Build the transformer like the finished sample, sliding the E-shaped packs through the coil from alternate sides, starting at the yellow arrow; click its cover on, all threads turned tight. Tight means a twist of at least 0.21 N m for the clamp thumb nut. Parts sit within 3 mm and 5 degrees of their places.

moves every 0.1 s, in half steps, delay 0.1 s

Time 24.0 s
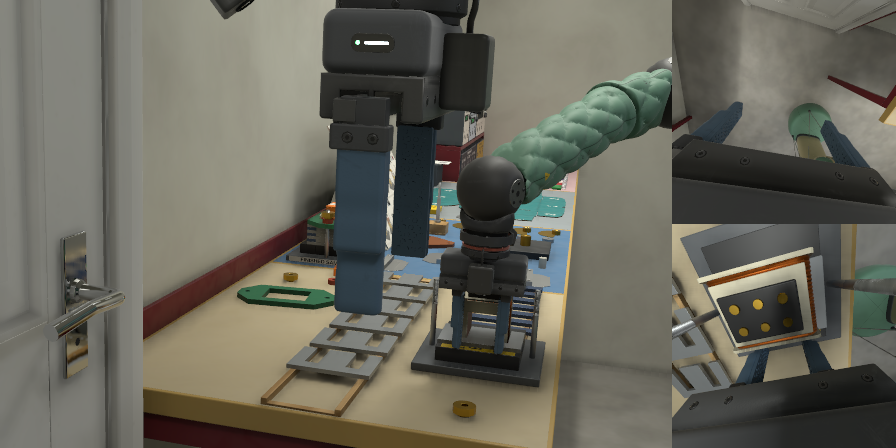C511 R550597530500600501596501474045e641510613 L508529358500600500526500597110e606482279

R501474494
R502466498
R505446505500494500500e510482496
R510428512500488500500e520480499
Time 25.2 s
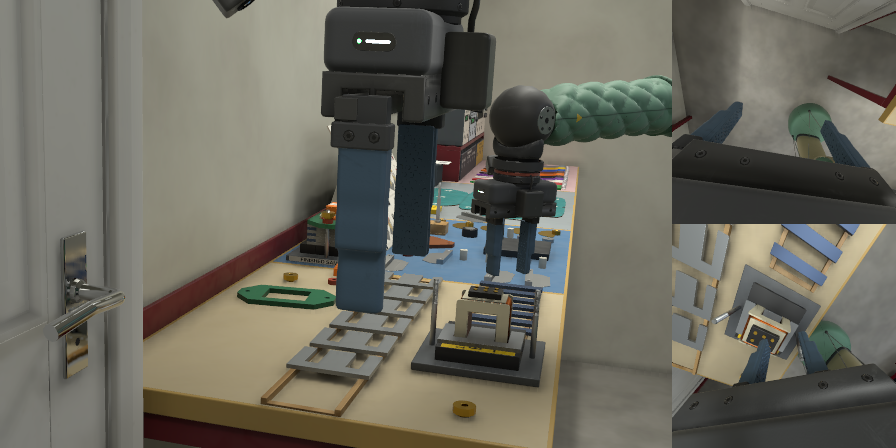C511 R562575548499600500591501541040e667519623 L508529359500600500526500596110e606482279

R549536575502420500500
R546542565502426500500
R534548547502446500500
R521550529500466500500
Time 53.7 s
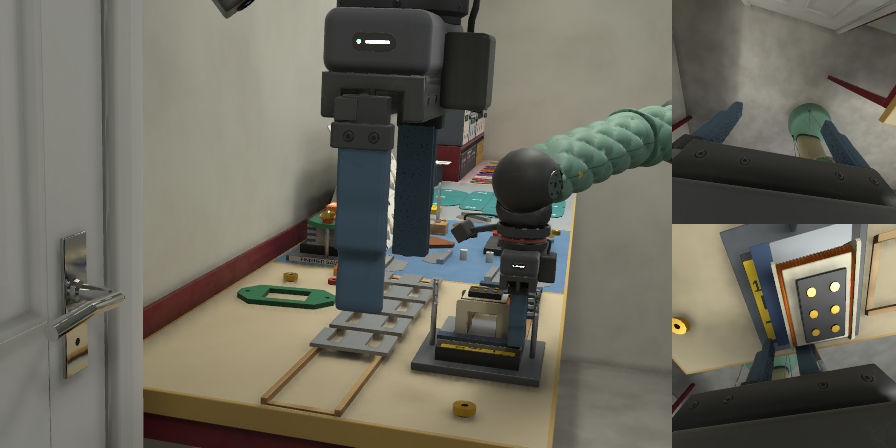C511 R564594532503600500527499596025e650526622 L508529359500600500526500596110e606482279

hold
hold
R502486500
R502470500
R500448500500502500500
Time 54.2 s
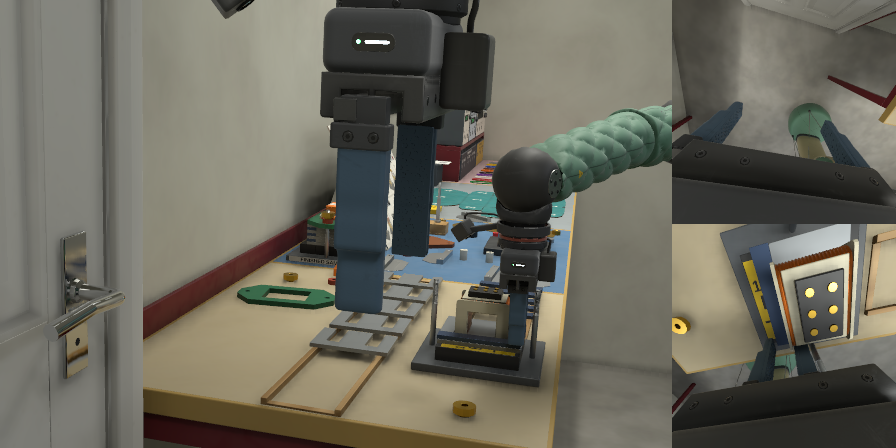C511 R564593532502600500527500596025e650526622 L508529359500600500526500596110e606482279

R496430503500506500500
R485416507500514500500e494464487
R471410511500524500500e489456484
R454426516502538500500
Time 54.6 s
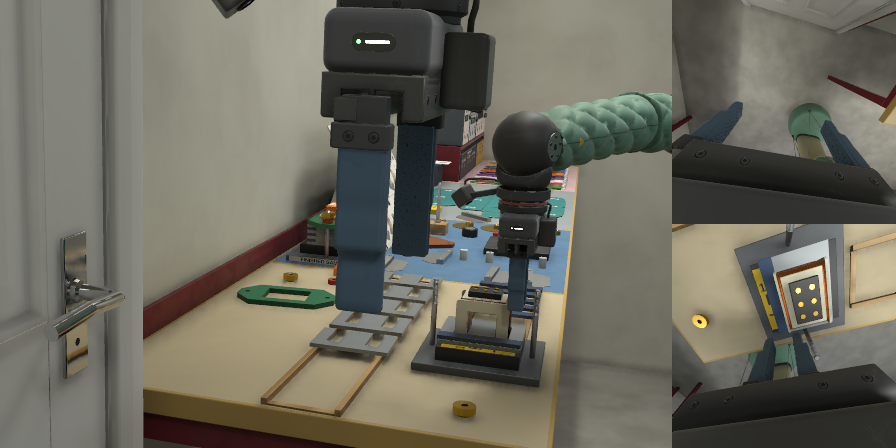C511 R562580532502600499532500595025e651522621 L508529359500600500526500597110e606482279

R439448521502552502511
R422476528502566502500
R408496532502576502500e443476473
R403516535502582502500e438480472
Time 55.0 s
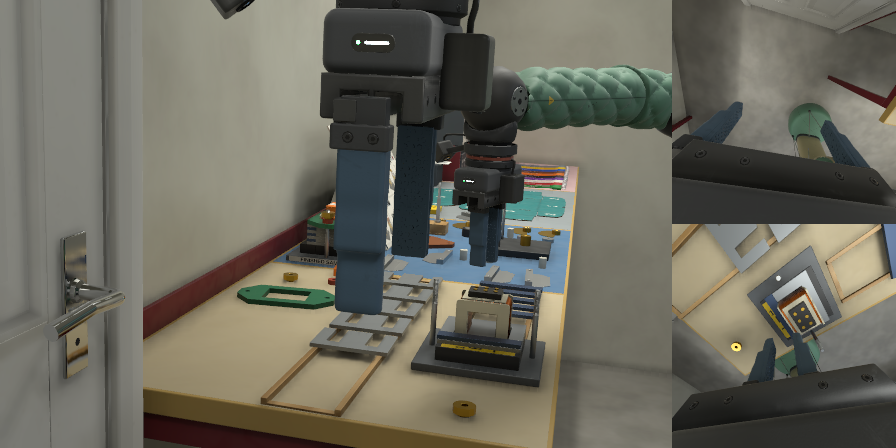C511 R549568536502600500564499577028e645514617 L508529359500600500526500597110e606482279

R401528535502584502510e434486471
R401540535502584502500e428496470
R404548535502580502500e428502470
R414554531500574502500e432506471
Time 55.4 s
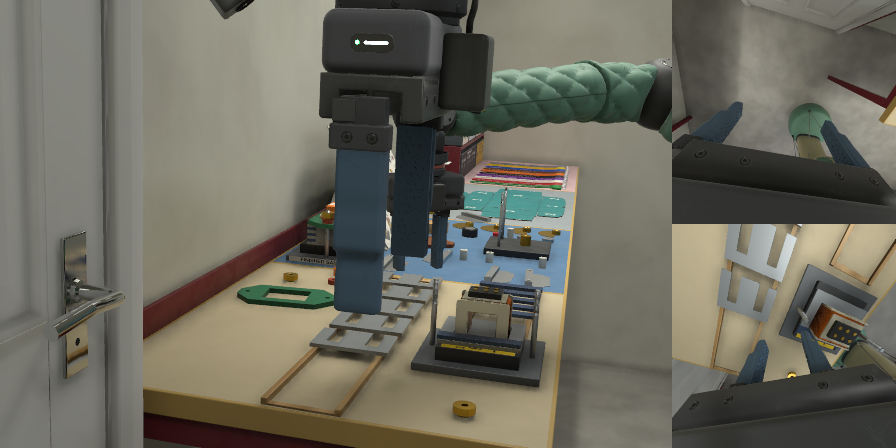C511 R530573542502600500594498533046e633511611 L508529359500600500526500596110e606482279

R427556527501564504500
R450554519501544504500
R470554513500528502500
R485544509500514502500
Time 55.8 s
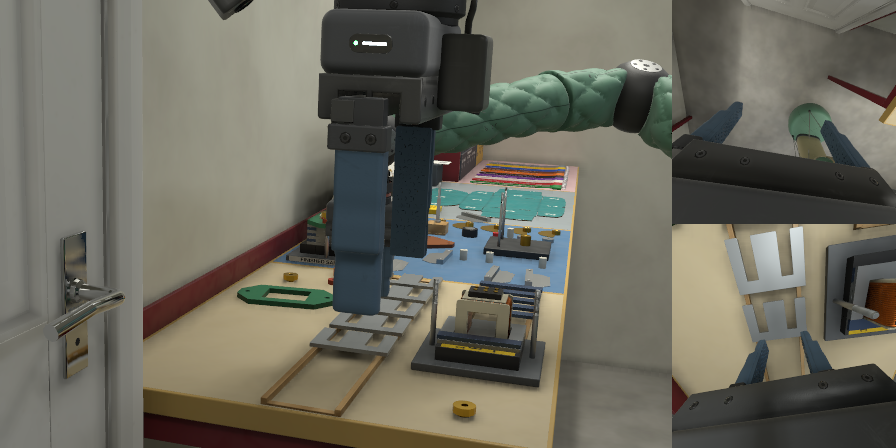C511 R511586548501600500598499480046e622513606 L508529359500600500526500596110e606482278

R496534503
R502516500
hold
hold
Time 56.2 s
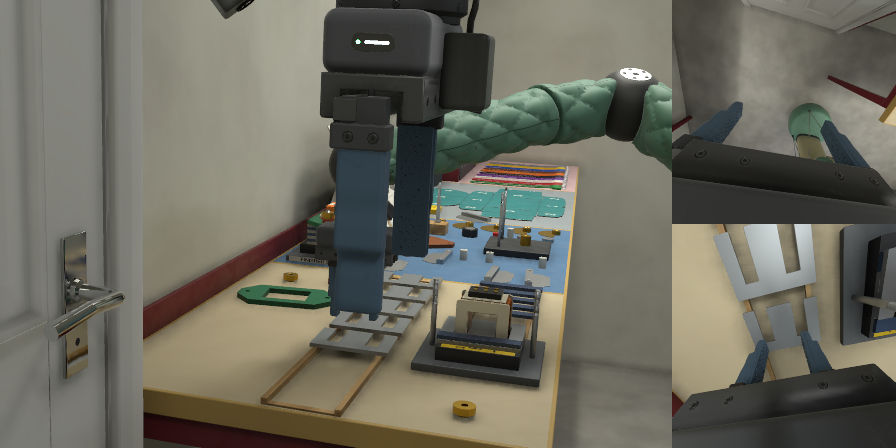C511 R508593549500600500597500474046e620515606 L508529359500600500526500596110e606482278

hold
hold
R502510502
R502524500
R504534499
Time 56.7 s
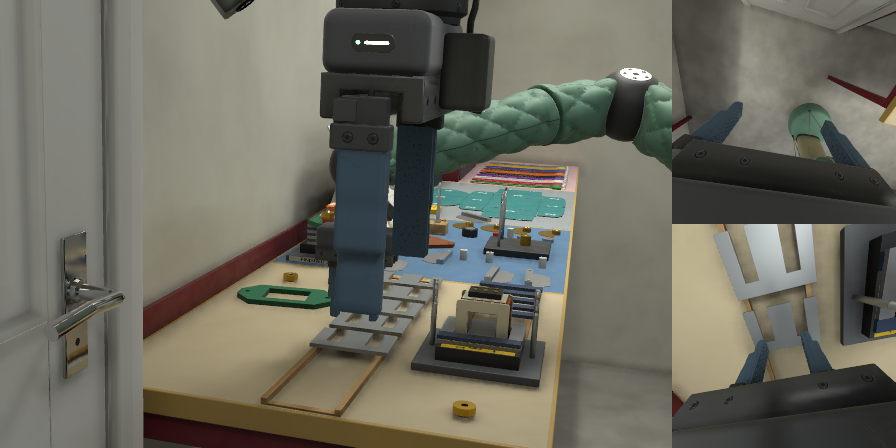C511 R509594549500600500597500474046e620516606 L508529359500600500526500597110e606482278

R504536499
R502530502e483510495
R502522502e483508493
R502510500
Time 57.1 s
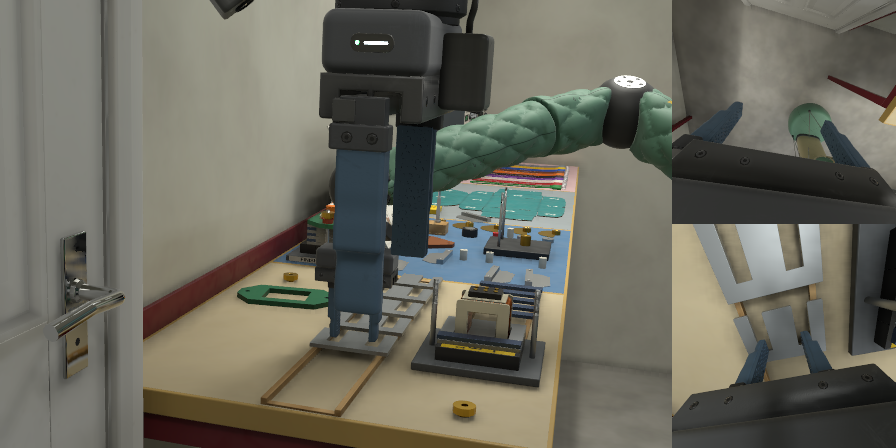C511 R509602549500600500597500474046e618518606 L508529359500600500526500596110e606482278

hold
hold
R502498502500500500460
R502498502500500500460
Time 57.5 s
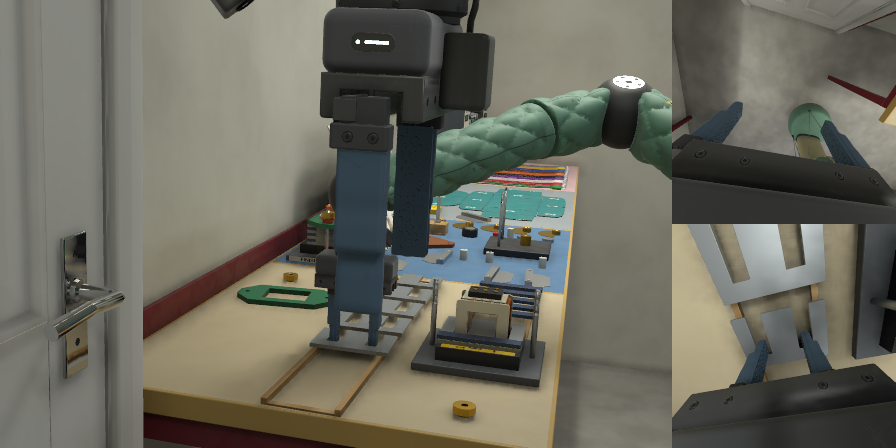C511 R509603549500600500597500474046e618519606 L508529359500600500526500596110e606482278

R502498502500500500462
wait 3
R502486502
R504472499
R507454491
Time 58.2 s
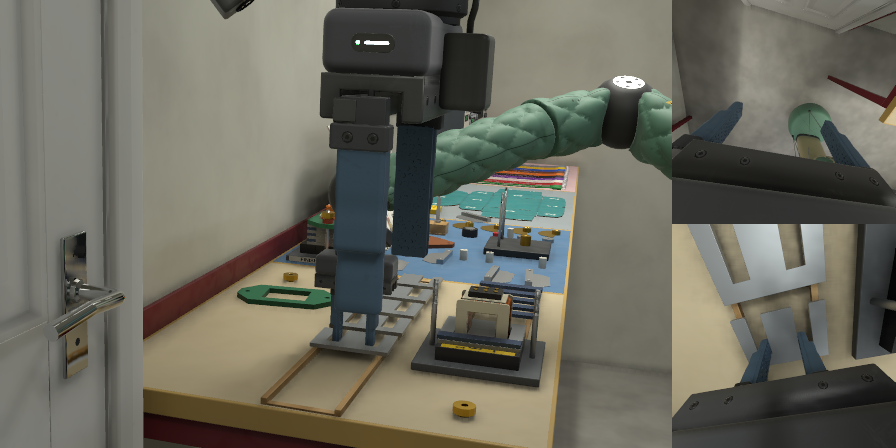C511 R509603549500600500597500474037e618519606 L508529359500600500526500596110e606482278

R510442478
R521440454
R535448433
R553454420e500468486
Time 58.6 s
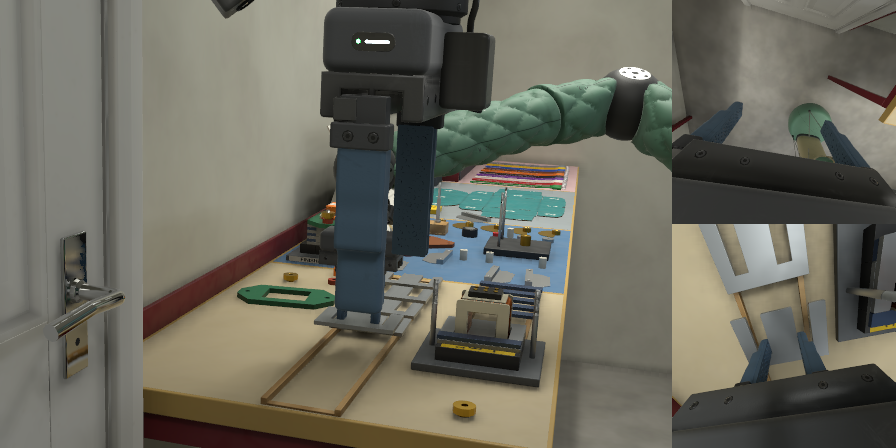C511 R511593544500600500597500474037e619514605 L508529359500600500526500597110e607482278

R572464423e509470490
R592474433500502500500
R601484452
R605496474
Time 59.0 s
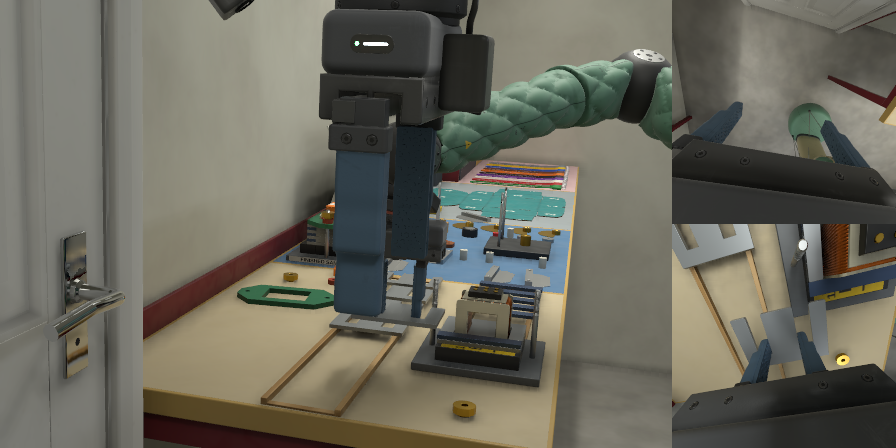C511 R525586528500600501596500474037e624508604 L508529358500600500526500596110e606482278

R600508491e547508526
R580520503e539512524
R558528504
R531528505
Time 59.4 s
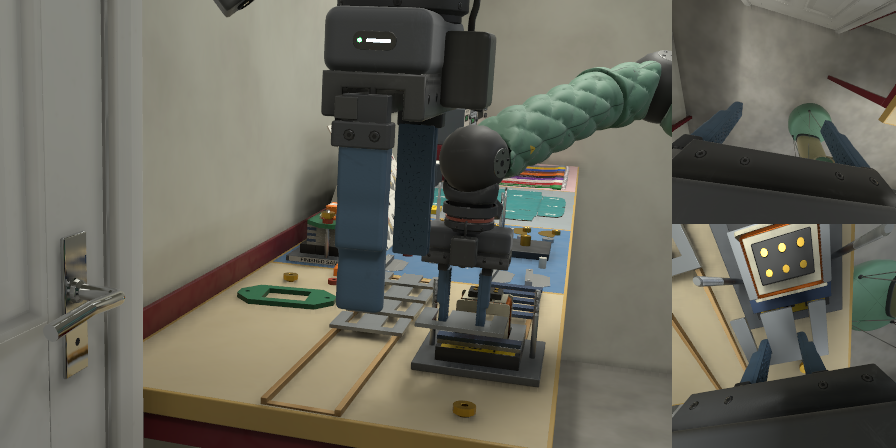C511 R545588524500600501596500473037e635508610 L508529359500600500526500597110e606482278

R514524502
R504512501
hold
hold
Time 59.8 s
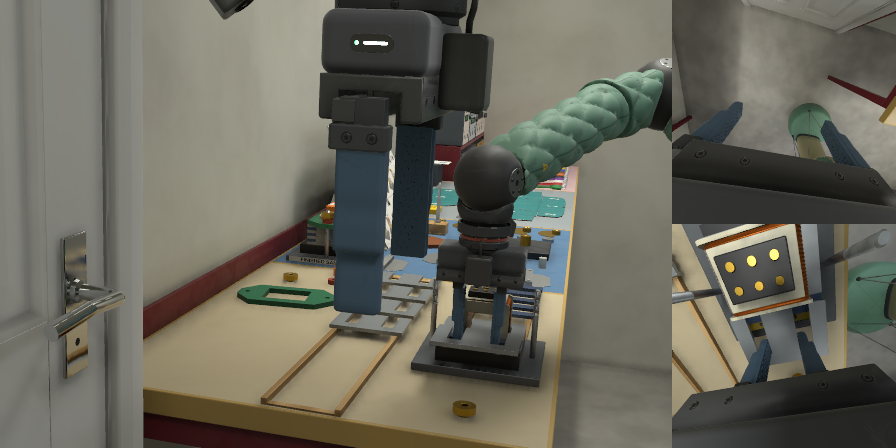C511 R549593525500600501596500473037e636511612 L508529359500600500526500597110e606482278

R504496501
hold
hold
hold
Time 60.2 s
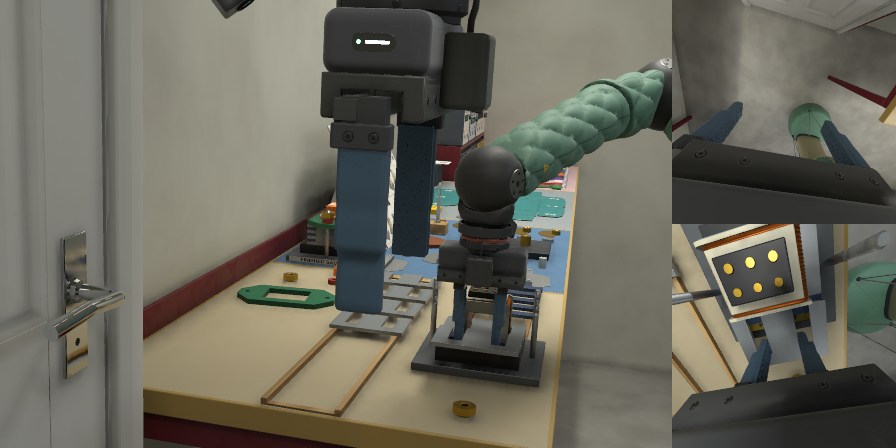C511 R549593525500600501596500473037e636511612 L508529359500600500526500596110e606482278

R503500506
R504502511
R506500513
R507498517
R510496523
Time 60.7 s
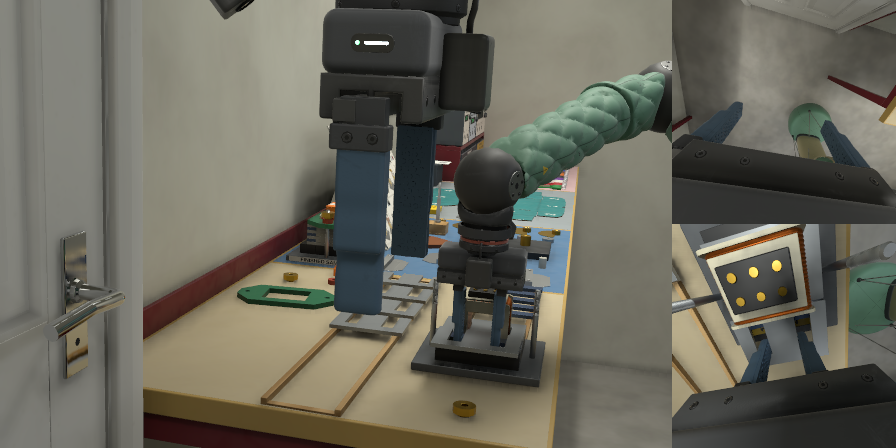C511 R549594527500600501596500473037e638512613 L508529359500600500526500596110e606482278

R511496531
R512496534
R511496531e517508507
R507496517
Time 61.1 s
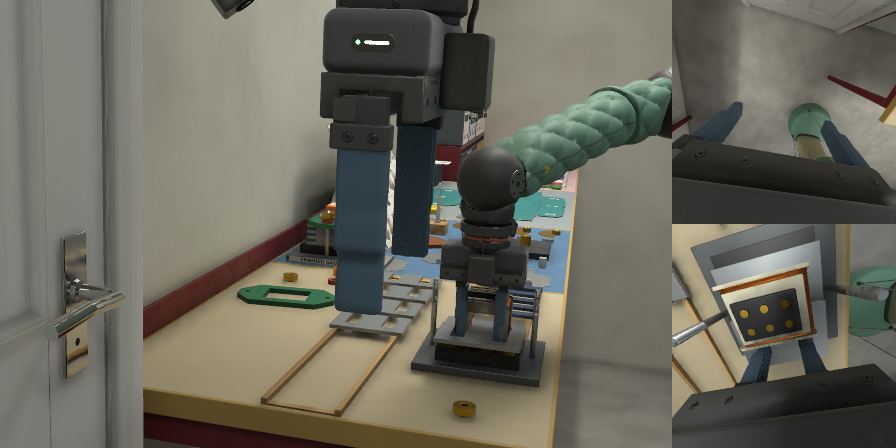C511 R551594532500600501596500473037e643515616 L508529359500600500526500596110e606482278

hold
hold
hold
R502498502500500500510
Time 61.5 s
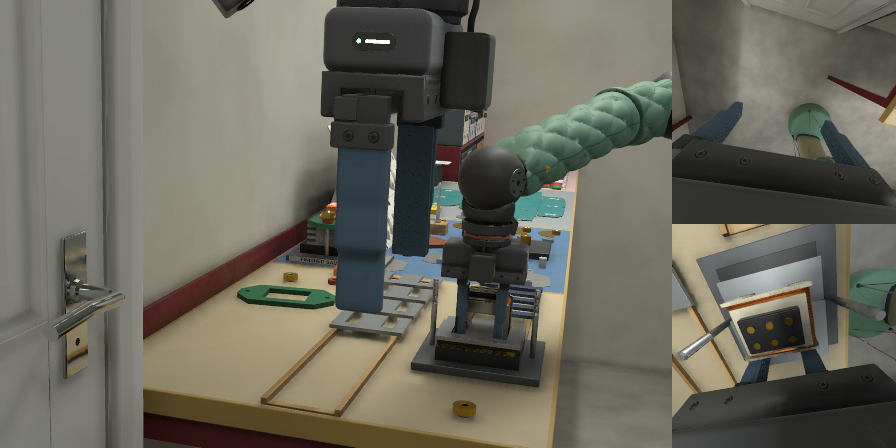C511 R551594535500600501596500473037e645515617 L508529359500600500526500597110e606482279

R504496501500500500508
hold
hold
hold
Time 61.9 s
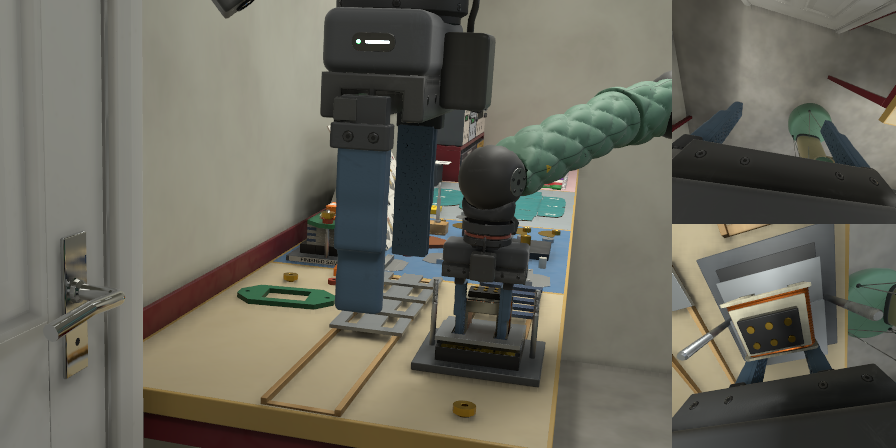C511 R552594535500600501596500473045e645515617 L508529359500600500526500596110e606482279

R500488502
R500478498
R497478482
R492488463
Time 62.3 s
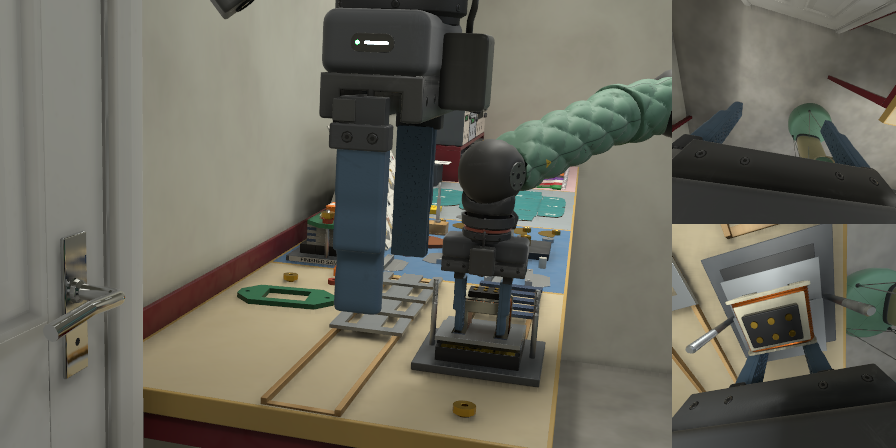C511 R551591534500600501596500473045e645514616 L508529359500600500526500596110e606482279

R487498447
R484506444e440480470
R489516461e454490478
R498524486e472504491
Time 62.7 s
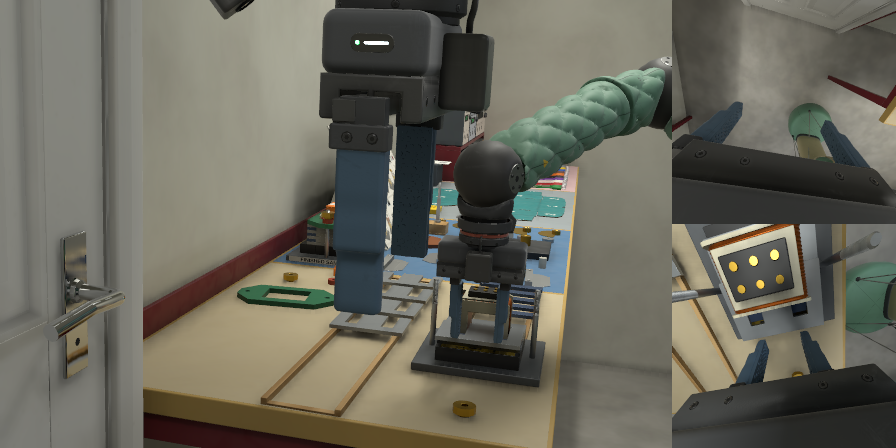C511 R548592523500600501596500473045e636510612 L508529359500600500526500596110e606482279

R506518511
R510506525
R511498531
R511496531
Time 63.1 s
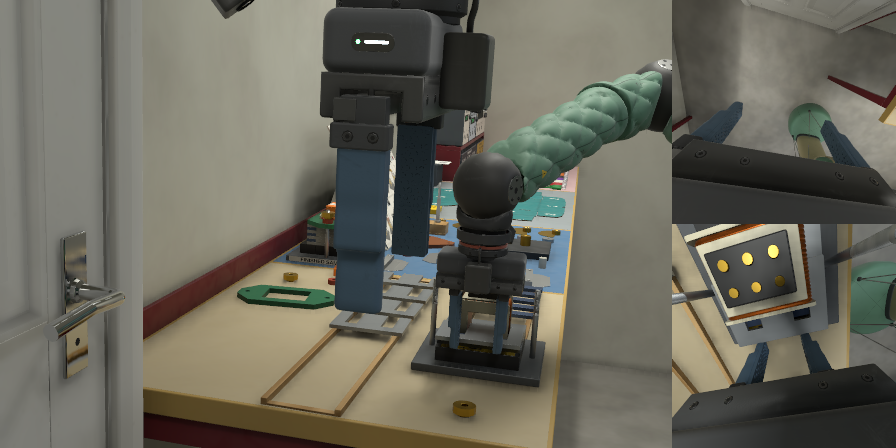C511 R549595526500600501596500473045e636512612 L508529359500600500526500596110e606482279

R510498525
R507498517
R506498509
hold
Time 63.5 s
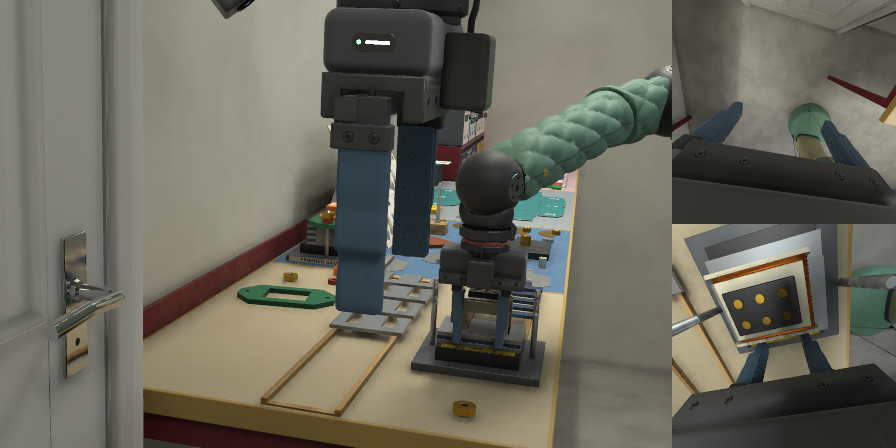C511 R550595530500600501596500473045e640514615 L508529358500600500526500597110e606482278

R502498502
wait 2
R502492498
R501484492
R501476494
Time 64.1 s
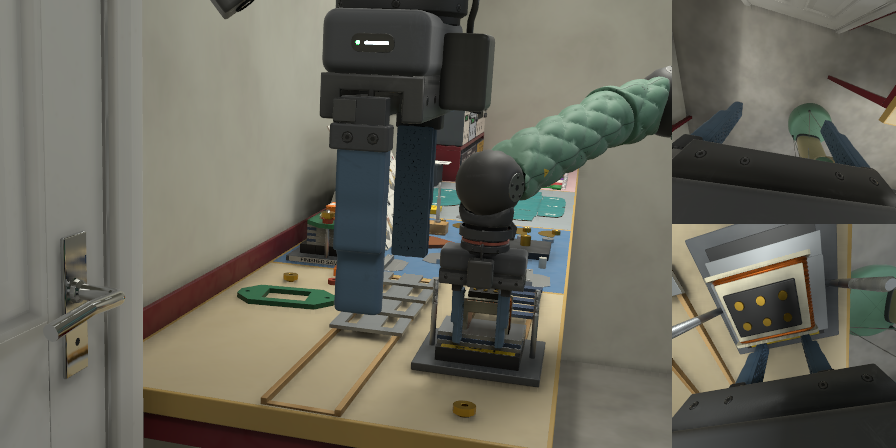C511 R550595530500600501596500473045e640514615 L508529359500600500526500596110e606482279

R502468500
R505450507500496500500e510484496
R511434516500488500500e520482499
R520426535500476500500e538494510
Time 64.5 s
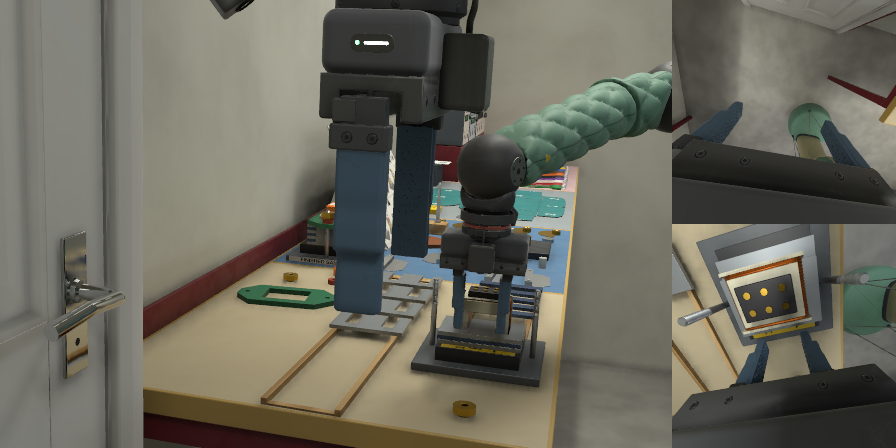C511 R550590529500600501596500474045e642511614 L508529359500600500526500596110e606482279

R530426554500462500496e556510521
R541442576500446500500e572530530
R550460591500436500500e581546535
R556478602500428500500e590562537
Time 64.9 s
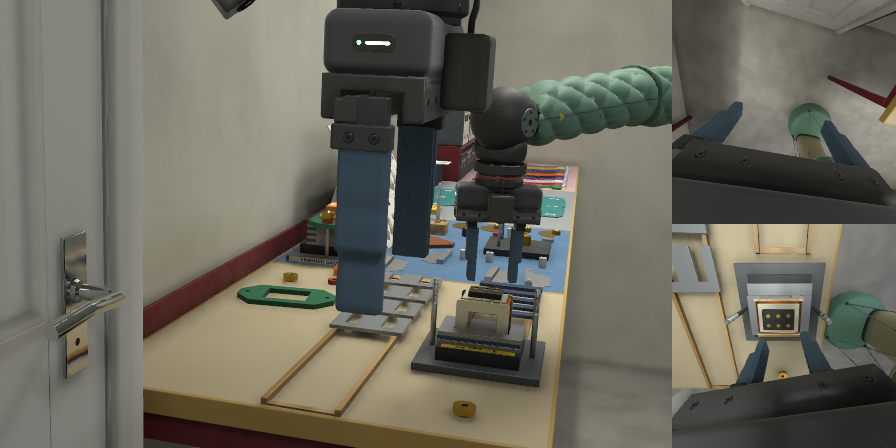C511 R556574540500600501600500501041e655513619 L508529359500600500526500596110e606482279

R558494604500426500500e589570533
R558508604500426500500e588572528
R558520604502424500491e587572522
R556530600502426500500
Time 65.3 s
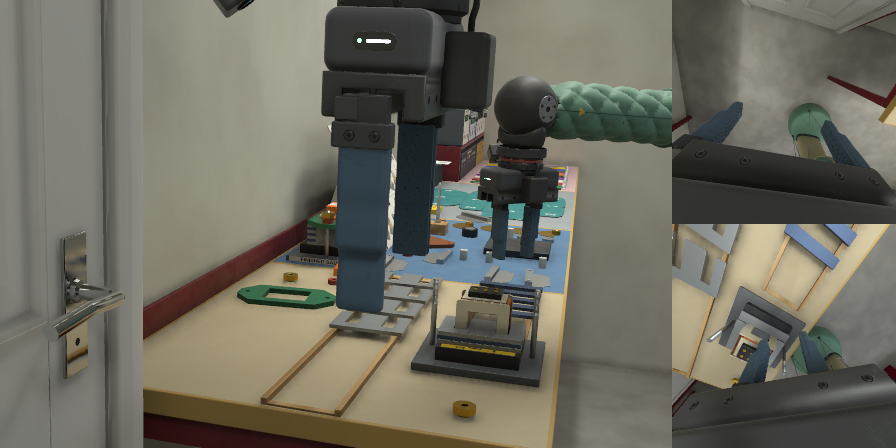C511 R567572563499600500585501553041e676528627 L508529359500600500526500597110e606482279

R555538596502428500500
R549546585500436500500
R541550572500446500500
R529552550502462500500
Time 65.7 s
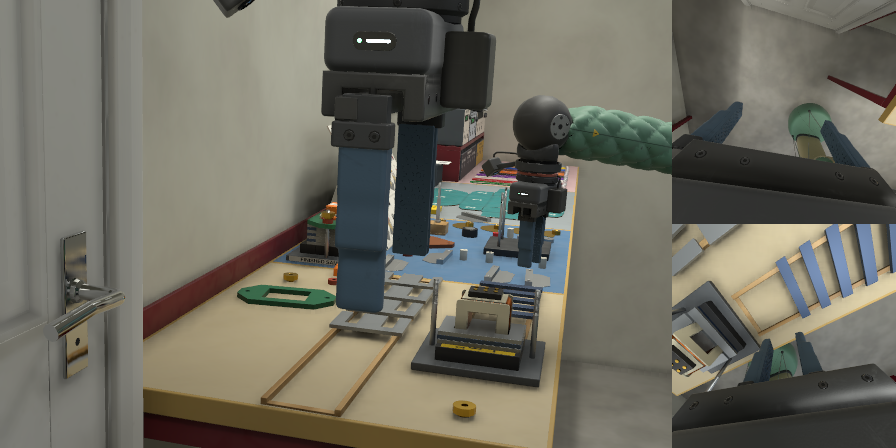C511 R577579581499600500552500585032e694545629 L508529359500600500526500597110e606482279

R520550531502474500500
R510540512
R505528503500496500500
R502514500
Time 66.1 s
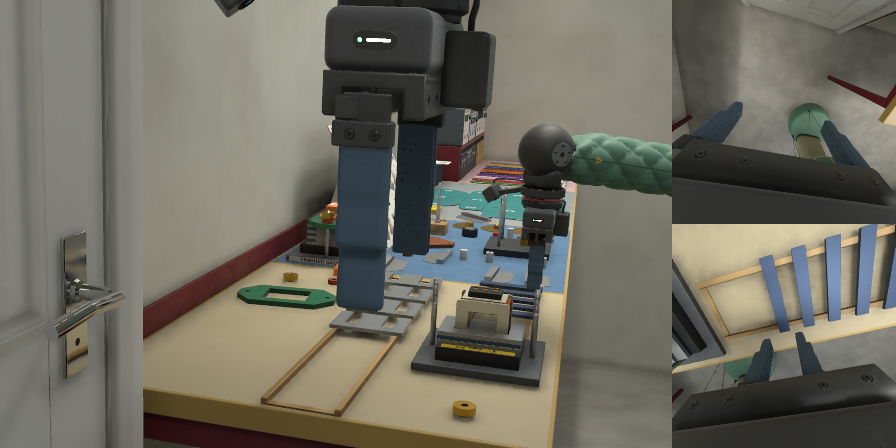C511 R582591592500600500529500596032e702553629 L508529359500600500526500597110e606482279

hold
hold
hold
hold
hold
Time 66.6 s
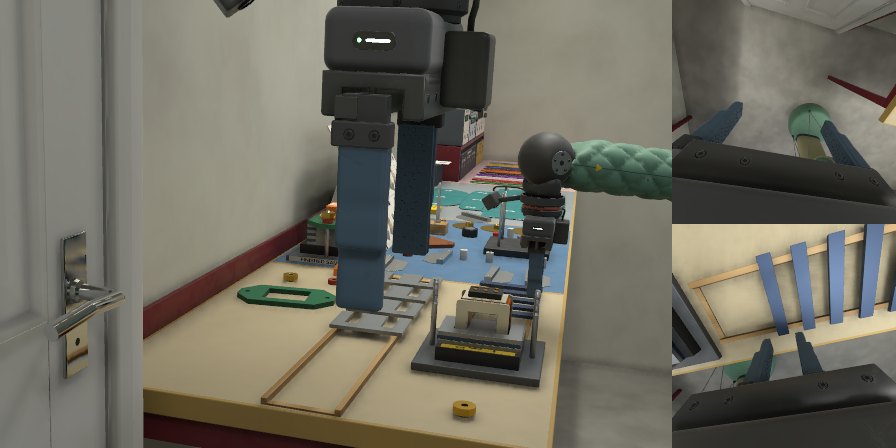C511 R582593592500600500529500596032e702553629 L508529359500600500526500596110e606482279

hold
R499496496
R499496494
hold
R502496498
hold
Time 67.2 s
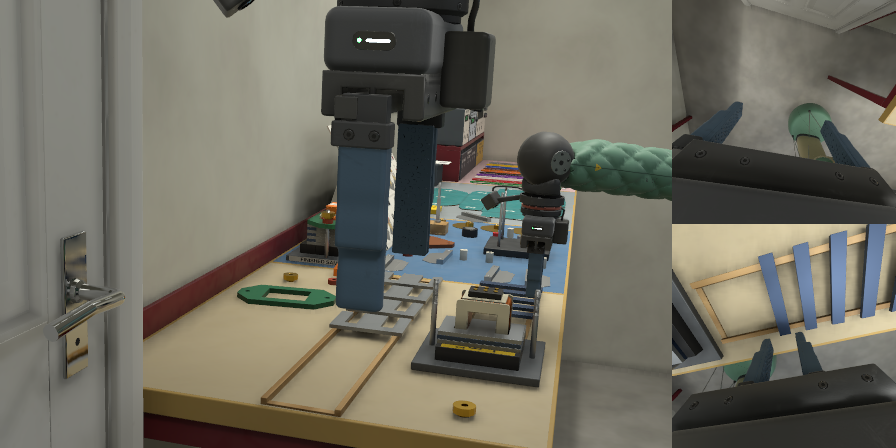C511 R582593591500600500528500596032e702553629 L508529359500600500526500596110e606482279

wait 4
R502508500
R502522500
R502532500500498500500
R502534498
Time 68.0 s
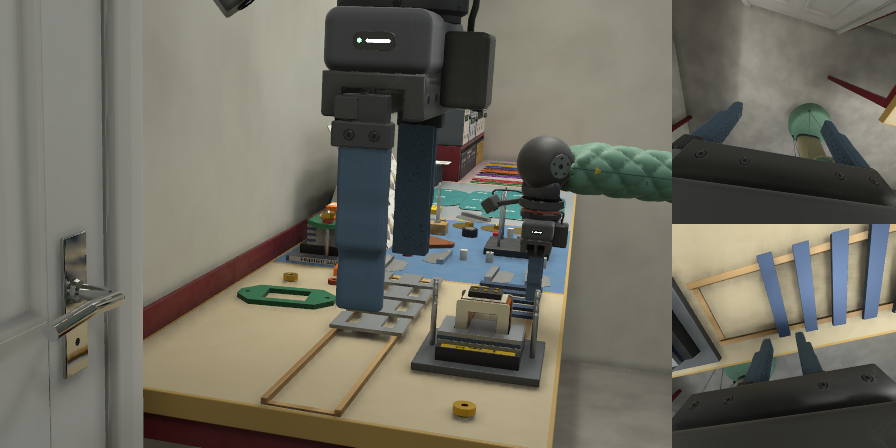C511 R582596591500600500529500596032e702554629 L508529359500600500526500596110e606482279

R502530498
R502520498
R502510500
hold
